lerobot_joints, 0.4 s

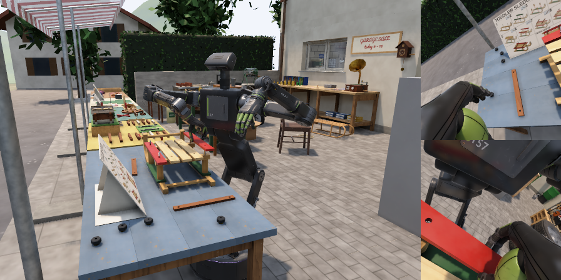R joints 101 20 -100 105 135 -68 -77, 299 21 189, 0 2 -100, -87 50 1, 39, tips 15 16 124, 23 70 125, 6 70 125, -10 42 56, -22 42 51. L joints 18 83 16 122 85 -90 26, 383 385 311, 0 -1 -100, -100 9 0, 96, tips 15 12 123, 21 -106 124, 4 -106 125, -13 -107 122, -28 -104 102. Torso joints 453. Base. Camera 1470 1064 592, -75 -61 -25, -63 78 0
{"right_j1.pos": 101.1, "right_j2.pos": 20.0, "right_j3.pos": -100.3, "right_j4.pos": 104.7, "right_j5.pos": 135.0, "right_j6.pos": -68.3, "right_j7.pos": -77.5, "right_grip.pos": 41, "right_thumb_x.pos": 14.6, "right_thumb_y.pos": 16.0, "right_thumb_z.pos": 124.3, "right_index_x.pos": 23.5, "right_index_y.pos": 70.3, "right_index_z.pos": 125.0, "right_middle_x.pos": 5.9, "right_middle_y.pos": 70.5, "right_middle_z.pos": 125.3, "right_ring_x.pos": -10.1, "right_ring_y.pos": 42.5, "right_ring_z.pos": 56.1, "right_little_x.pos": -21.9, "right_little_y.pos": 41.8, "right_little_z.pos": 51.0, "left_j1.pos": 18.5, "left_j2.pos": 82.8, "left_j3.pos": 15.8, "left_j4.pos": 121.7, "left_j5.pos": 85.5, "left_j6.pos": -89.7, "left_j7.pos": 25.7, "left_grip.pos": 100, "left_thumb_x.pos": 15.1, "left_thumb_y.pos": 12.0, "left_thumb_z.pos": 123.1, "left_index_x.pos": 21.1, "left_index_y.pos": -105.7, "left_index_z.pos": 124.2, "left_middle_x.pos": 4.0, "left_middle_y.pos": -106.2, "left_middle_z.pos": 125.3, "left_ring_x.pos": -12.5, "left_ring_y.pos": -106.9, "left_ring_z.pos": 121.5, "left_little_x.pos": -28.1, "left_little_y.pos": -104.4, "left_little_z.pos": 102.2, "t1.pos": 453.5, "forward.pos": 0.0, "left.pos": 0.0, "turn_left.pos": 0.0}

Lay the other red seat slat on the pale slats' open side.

{"right_j1.pos": 100.9, "right_j2.pos": 20.2, "right_j3.pos": -100.2, "right_j4.pos": 104.3, "right_j5.pos": 135.0, "right_j6.pos": -68.8, "right_j7.pos": -77.9, "right_grip.pos": 26, "right_thumb_x.pos": 19.4, "right_thumb_y.pos": 60.1, "right_thumb_z.pos": 108.3, "right_index_x.pos": 21.2, "right_index_y.pos": 48.8, "right_index_z.pos": 118.3, "right_middle_x.pos": 5.7, "right_middle_y.pos": 49.5, "right_middle_z.pos": 116.3, "right_ring_x.pos": -10.5, "right_ring_y.pos": 42.0, "right_ring_z.pos": 56.7, "right_little_x.pos": -21.2, "right_little_y.pos": 41.0, "right_little_z.pos": 51.7, "left_j1.pos": 18.4, "left_j2.pos": 82.8, "left_j3.pos": 15.9, "left_j4.pos": 121.8, "left_j5.pos": 85.5, "left_j6.pos": -89.8, "left_j7.pos": 25.7, "left_grip.pos": 100, "left_thumb_x.pos": 15.0, "left_thumb_y.pos": 12.0, "left_thumb_z.pos": 123.1, "left_index_x.pos": 21.1, "left_index_y.pos": -105.6, "left_index_z.pos": 124.2, "left_middle_x.pos": 4.0, "left_middle_y.pos": -106.2, "left_middle_z.pos": 125.3, "left_ring_x.pos": -12.6, "left_ring_y.pos": -106.9, "left_ring_z.pos": 121.5, "left_little_x.pos": -28.2, "left_little_y.pos": -104.4, "left_little_z.pos": 102.2, "t1.pos": 453.5, "forward.pos": 0.0, "left.pos": -0.1, "turn_left.pos": 0.0}
